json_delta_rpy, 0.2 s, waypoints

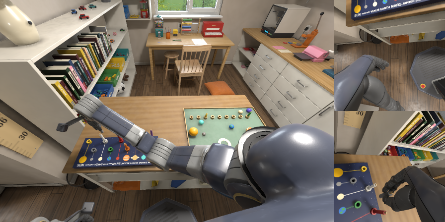R 569 112 212, -5 -5 -100, 94 35 -7, 4, tips 15 36 125, 24 55 126, 7 57 125, -10 41 61, -21 40 55. L 187 215 135, -52 -9 -85, -84 -14 53, 96, tips 15 12 123, 21 -106 124, 4 -106 125, -13 -107 122, -28 -104 102. Base. Head -26 48. Camera 103 -34 729, 60 -30 -74, -45 -90 0

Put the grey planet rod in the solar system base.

{"right": {"position": {"x": 2.6, "y": 49.8, "z": -3.9}, "rotation": {"roll": 0.2, "pitch": -0.1, "yaw": 5.0}, "grip": 0.00, "thumb": {"thumb_x": 0.0, "thumb_y": 4.6, "thumb_z": -1.2}, "index": {"index_x": -0.6, "index_y": -2.2, "index_z": -0.7}, "middle": {"middle_x": -0.2, "middle_y": -1.6, "middle_z": -0.3}, "ring": {"ring_x": -0.2, "ring_y": 0.2, "ring_z": 0.0}, "little": {"little_x": 0.1, "little_y": 0.0, "little_z": 0.1}}, "left": {"position": {"x": 0.0, "y": -0.1, "z": 0.0}}, "head": {"pan": 0.1, "tilt": -0.1}}
